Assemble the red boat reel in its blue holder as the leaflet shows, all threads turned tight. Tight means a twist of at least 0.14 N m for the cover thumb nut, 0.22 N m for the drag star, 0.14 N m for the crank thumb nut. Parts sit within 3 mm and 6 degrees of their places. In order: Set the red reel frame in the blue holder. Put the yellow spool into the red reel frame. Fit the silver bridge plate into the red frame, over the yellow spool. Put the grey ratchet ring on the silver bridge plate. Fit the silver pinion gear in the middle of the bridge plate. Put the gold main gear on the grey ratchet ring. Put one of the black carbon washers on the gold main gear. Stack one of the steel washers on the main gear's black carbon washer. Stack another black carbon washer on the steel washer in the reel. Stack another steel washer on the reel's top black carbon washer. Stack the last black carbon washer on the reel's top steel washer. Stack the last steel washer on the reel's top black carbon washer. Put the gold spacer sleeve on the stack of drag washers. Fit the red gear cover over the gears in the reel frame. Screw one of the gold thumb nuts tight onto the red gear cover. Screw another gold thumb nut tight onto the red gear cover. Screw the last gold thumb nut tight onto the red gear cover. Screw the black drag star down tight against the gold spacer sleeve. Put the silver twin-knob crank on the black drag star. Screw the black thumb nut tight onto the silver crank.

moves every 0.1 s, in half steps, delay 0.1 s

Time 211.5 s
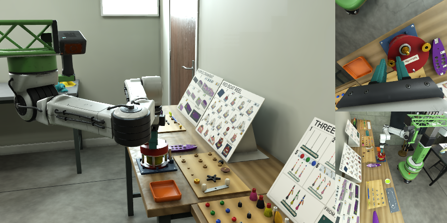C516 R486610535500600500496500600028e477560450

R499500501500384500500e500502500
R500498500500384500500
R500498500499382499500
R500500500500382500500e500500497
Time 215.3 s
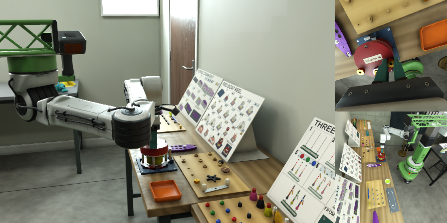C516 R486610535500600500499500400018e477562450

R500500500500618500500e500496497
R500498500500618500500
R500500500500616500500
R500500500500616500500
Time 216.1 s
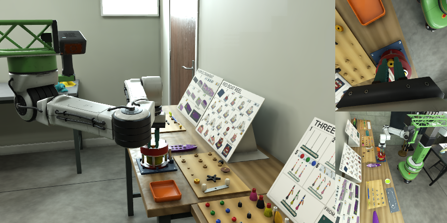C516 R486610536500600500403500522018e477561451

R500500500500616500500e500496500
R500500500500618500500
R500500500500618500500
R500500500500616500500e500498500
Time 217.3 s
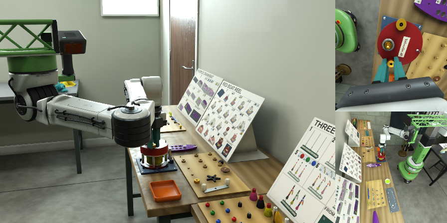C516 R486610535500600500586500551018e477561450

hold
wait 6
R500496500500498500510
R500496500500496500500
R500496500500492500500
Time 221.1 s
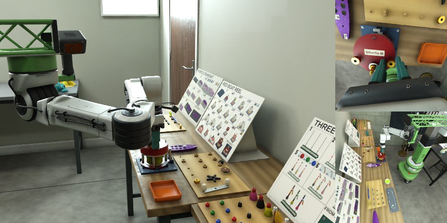C516 R486610536500600500548500412028e477562451

hold
R500498500500500500472
hold
R500500500500502500500
R499500499500504500500
R499500499500506500500
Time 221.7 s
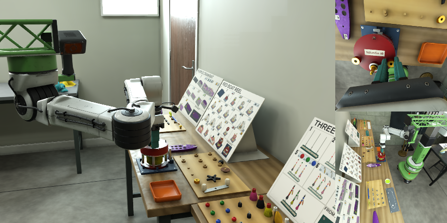C516 R486610536500600500547500412018e477562451

R499500499500516500500
R500500500500554500500
R500500500500592500500e500496497
R500500500500612500500
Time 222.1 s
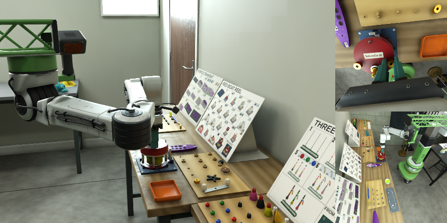C516 R486610535500600500523500403018e477562451

R500500500500618500500
R499500501500618500500e501498501
R499500501500618500500
R499500501500618500500
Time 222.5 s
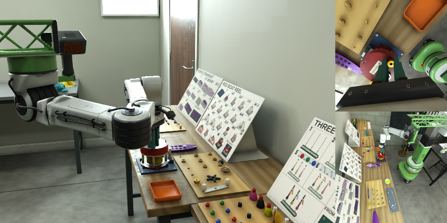C516 R486610535500600500435500424018e477562451

R500500500500618500500e500498500
R500500500500618500500
R500500500500620500500
R501500501501620499500e500494500
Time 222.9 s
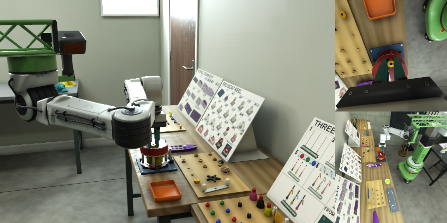C516 R486610535500600500400500499018e477562451

R501500501501618499500
R501500501500618500500
R500500500500618500500
R500500500500618500500e500496500
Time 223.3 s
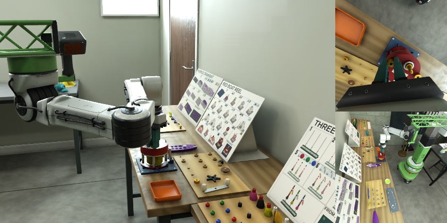C516 R486610535500600500433500574018e477561451

R500500500500618500500
R500500500501618499500
R500500500500618500500
R500500500500618500500e500496500
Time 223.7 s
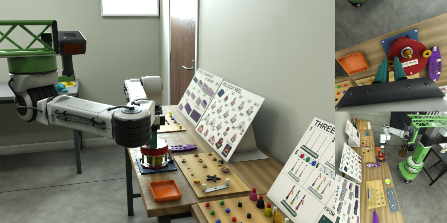C516 R486610536500600500511500599018e477561451

R501500499500620500500
R501500499500620500500
R501500499500610500500
R500500500500570500500
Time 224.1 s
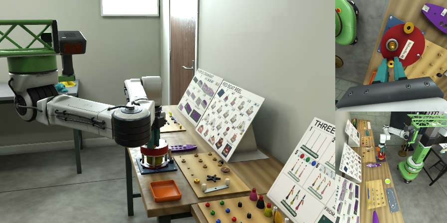C516 R486610536500600500575500566018e477561450

R500500500500528500500
hold
hold
R500500497500498500510
R500500497500496500500
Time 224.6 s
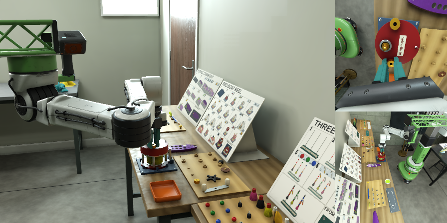C516 R486610536500600500588500548018e477561450

R499500499500494500500
R500500500500484500500e500492497
R500500500499446499500
R500498500499408499500
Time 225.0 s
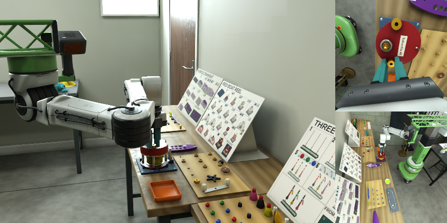C516 R486610536500600500585500553026e477561450

R499498501500388500500
R500500500500382500500e498502496
R500500500500382500500
R500500500500382500500
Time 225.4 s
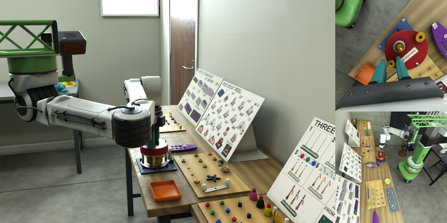C516 R486610536501600500517500599028e477561450

R500500500500382500500
R500498500500382500500e500500500
R499498499500382500500
R500500500499382499500
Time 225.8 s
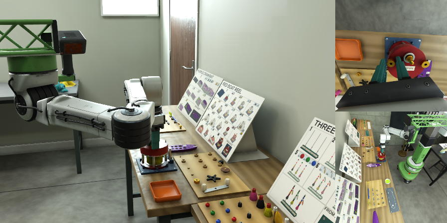C516 R486610536500600500437500578028e476562450

R500500500499382499500e501496501
R500500500500382500500
R499500499500382500500
R500500500500382500500
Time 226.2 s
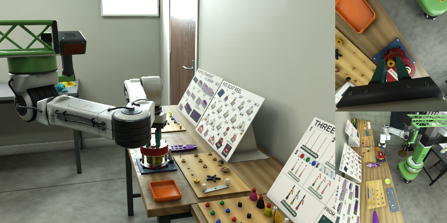C516 R486610536500600500401500515028e477561450

R500498500499382499500e502496504
R500498500499382499500
R500500500500380500500
R500500500500380500500e500500503
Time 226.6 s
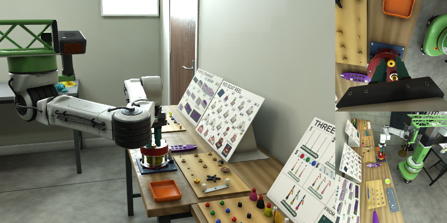C516 R486610535501600500423500436028e477562450

R500498500500382500500
R497500500500382500500
R500500500500382500500
R500500500500390500500e500496497
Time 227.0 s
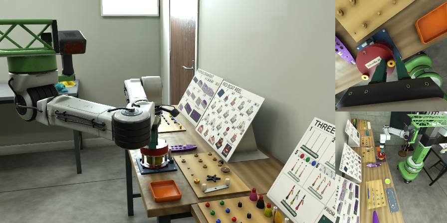C516 R486610535500600500498500400028e477562451

R500500500500430500500
R500500500500472500500
R500498500
hold
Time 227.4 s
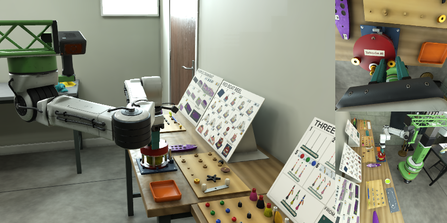C516 R486610536500600500548500413028e477562451

hold
R500498500500500500472
R500498500500502500500
hold
R500500500500504500500
R500500500500506500500
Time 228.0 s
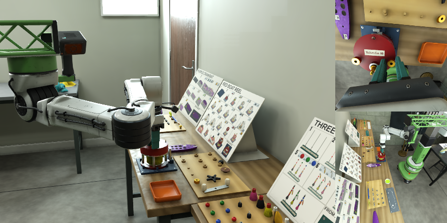C516 R486610535500600500547500412019e477562450

R500500500500516500500
R500500500500554500500
R500500500500596500500
R500500500500618500500
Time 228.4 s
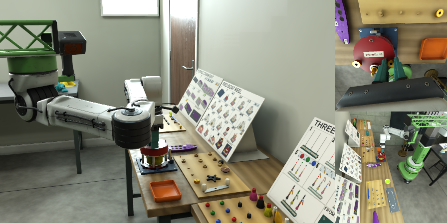C516 R486610535500600500522500403018e477562451

R500500500500622500500e500496500
R499500501500624500500
R500500500500624500500
R500500500500624500500e500500500
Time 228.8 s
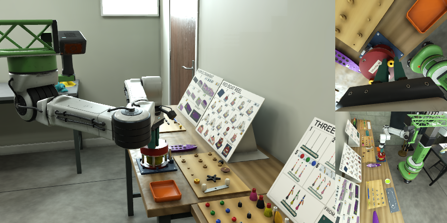C516 R486610535500600500439500421018e477562450

R500500500500622500500
R500500500500622500500e500494497
R500500500500624500500
R500500500500624500500
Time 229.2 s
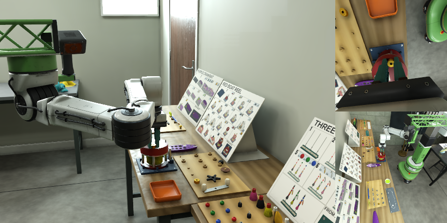C516 R486610535500600500401500485018e477562450

R500500500500624500500
R500500500500624500500e500496500
R500500500500620500500
R500500500500602500500
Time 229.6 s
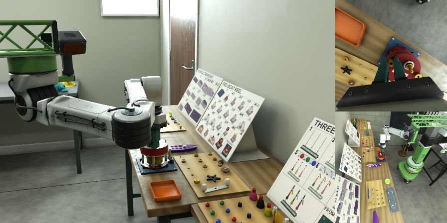C516 R486610535500600500434500575018e477561450

R500500500500580500500
R500500500500556500500
R500500500500538500500
R500500500500522500500
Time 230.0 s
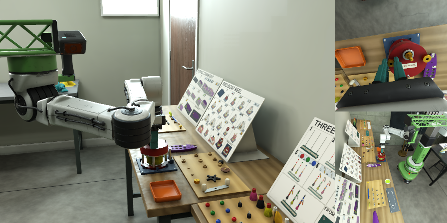C516 R486610535500600500477500597018e477562450

R500500500500514500500
R500500500500510500500e500492497
R500500500500510500500
R500500500500510500500
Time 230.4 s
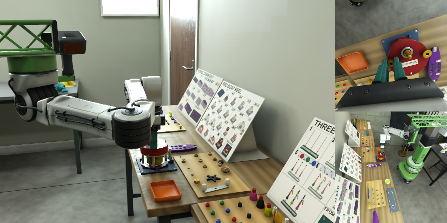C516 R486610535500600500489500599018e477561450

R500500500500512500500
R500500500500512500500
R500500500500510500500
R500500500500510500500
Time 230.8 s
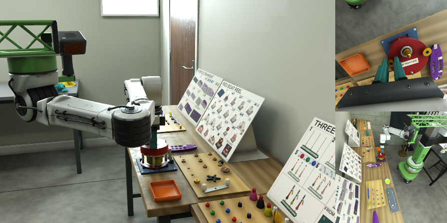C516 R486610536500600500495500600018e477561450

R500500500500510500500
R500500500500512500500
R500500500500512500500
R500500500500510500500
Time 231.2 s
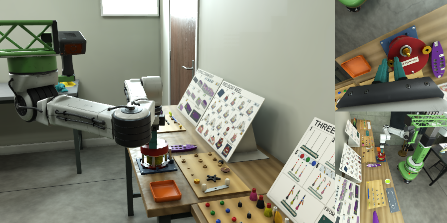C516 R486610536500600500503500600018e477561450

R500500500500510500500
R500500500500498500500
hold
hold
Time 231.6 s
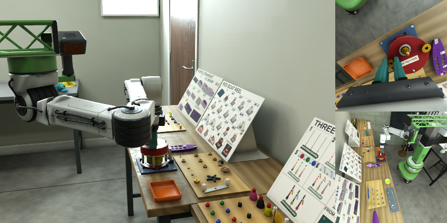C516 R486610536500600500505500600018e477561450

hold
hold
R500500500500498500512
hold
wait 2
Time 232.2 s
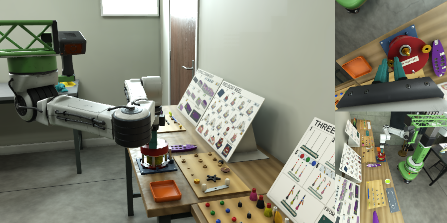C516 R486610536500600500504500600027e477561450

R500498500
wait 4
R499498499
R499484499
R500464500
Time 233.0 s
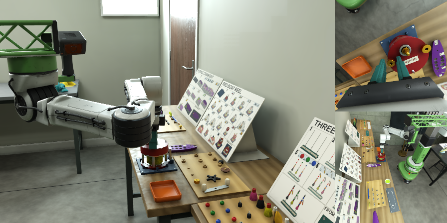C516 R486610536500600500503500600030e477561450

R512454492500484500500
R530460479500460500500e494470486
R547478464500436500500e483458474
R559498456500418500500e480480468
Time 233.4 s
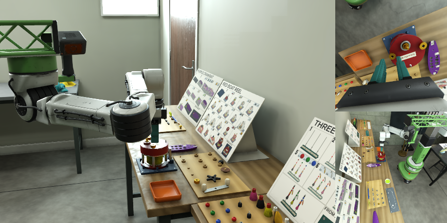C516 R490602533500600500485500599030e475553448

R566514449500408500500e482508472
R568528449500404500500e483526474
R567536447500404500500e485530481
R568540449500404500500e486532482
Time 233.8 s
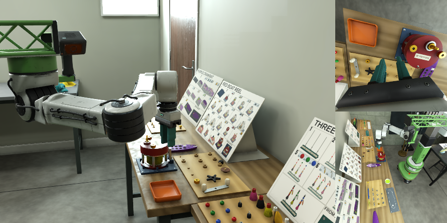C516 R503606522499600500428499569030e472557442

R568544449499404499500e490528488
R567550450500404497500e493526493
R567558450501404499500e493526493
R556554456500418500500
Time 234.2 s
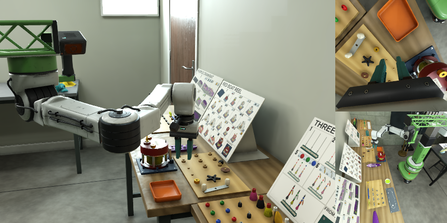C516 R517615512499600500400499508030e470563440

R541546470500440497500
R523532483500464497500
R511522491499484499500
R506510497500494500500
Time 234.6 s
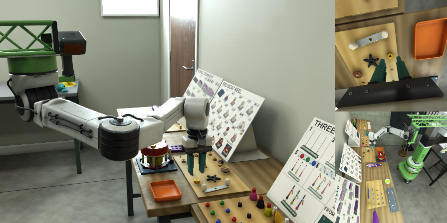C516 R525624506499600500404500472030e469566441

R500504500
hold
hold
hold
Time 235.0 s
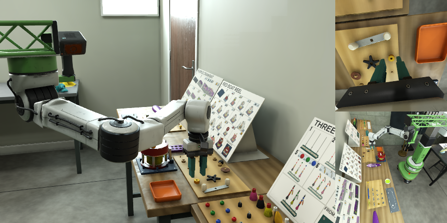C516 R525625506499600500405500469030e469567441

R499518499
R499534499
R497538500
R499526499
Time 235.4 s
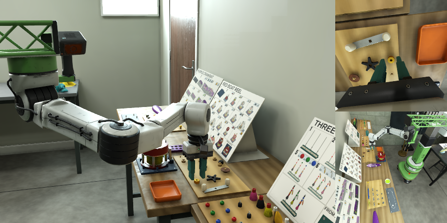C516 R525630506499600500405499469030e469570441

R499514499
R500504500
hold
hold
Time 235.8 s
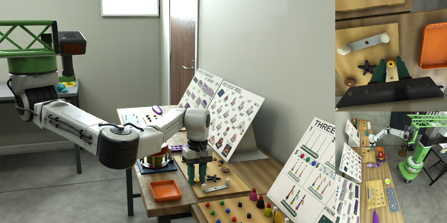C516 R525632506499600500405500469030e469571441

hold
R500500500499500499470
hold
R499498499500500500500
R499498499
hold
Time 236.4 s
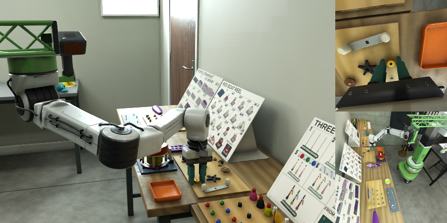C516 R525632506500600500405500469030e469571441

hold
hold
hold
R499488501500498500500e501486499
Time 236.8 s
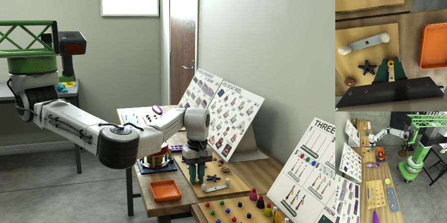C516 R525632506500600500405500469018e469571441

R497464503500496500500
R492440515500478500500
R480428533500448500500
R470430551500418500500
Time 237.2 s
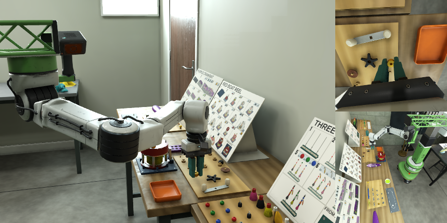C516 R523622509500600500412500453018e470565441

R462438560500400500500e518460519
R459450566500392500500e523466529
R458458567500390500500e523472532
R459466568501388501500
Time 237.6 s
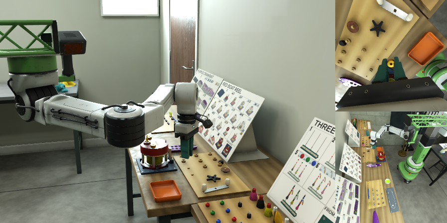C516 R515611522500600500468500405018e474558446

R458470567501388501500e524480536
R458474567500390500500
R458476567500390500500
R458482567500390500500
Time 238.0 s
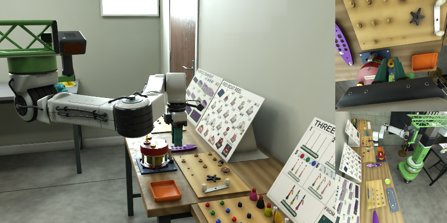C516 R506605536500600500546500411018e479555455

R459488566500390500500e522496547
R463494558500404500500e520498546
R471502547500426500500e514500535
R481510529501452501500
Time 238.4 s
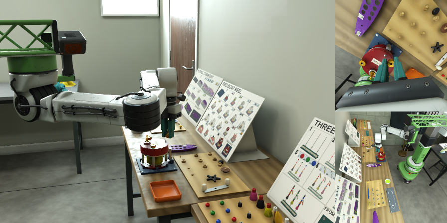C516 R499604547500600500589499455018e483554462

R492512515501476501500
R497510506500492500500
R499506501500498500500
hold
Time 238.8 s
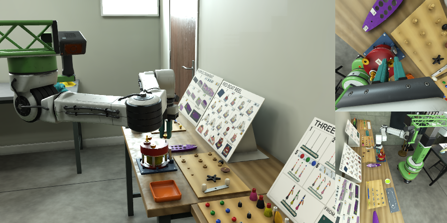C516 R497606550500600500596500470018e484556465

R501498499
hold
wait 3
R500500500
R500502500
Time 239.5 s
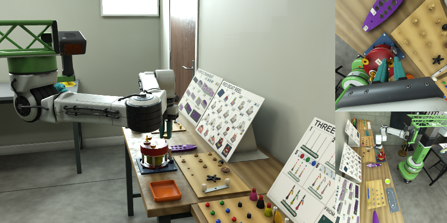C516 R498606550500600500595500470018e484556465

R499504499
R499506499
R500508500
R500508500
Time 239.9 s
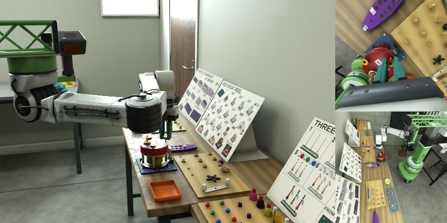C516 R498608550500600500595500470018e484557465

R500508500
R499508499
R500510500
R500510500
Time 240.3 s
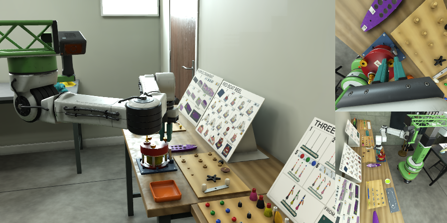C516 R498610550500600501595500470018e484558465

hold
R500498500
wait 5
R499500499500546500500
R499500499500594500500
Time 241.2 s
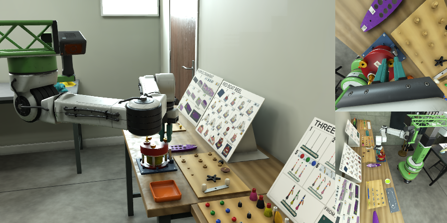C516 R498610550500600500595500468018e484559465

R499500499499616501500e500498500
R500500500499618501500
R500500500500620500500e500494500
R500500500500620500500
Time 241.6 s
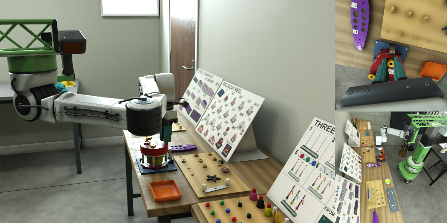C516 R498610550500600500541500409018e484558465

R500500500500618500500e502494504
R500500500500618500500
R500500500500618500500
R500500500500620500500e500494500
